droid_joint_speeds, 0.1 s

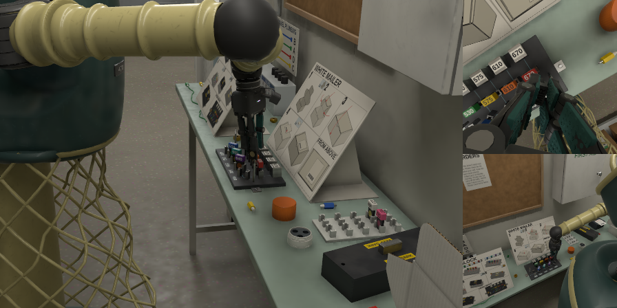R joints 99 17 71 122 82 74 130, 523 106 968, 10 -1 -99, -42 -91 -3, 12. Torso joints 740. Camera 741 -1324 1532, -17 91 -38, 98 20 2

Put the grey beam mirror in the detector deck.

[-0.06, -0.02, -0.07, 0.06, -0.11, -0.04, -0.02, 1.00, -0.004]
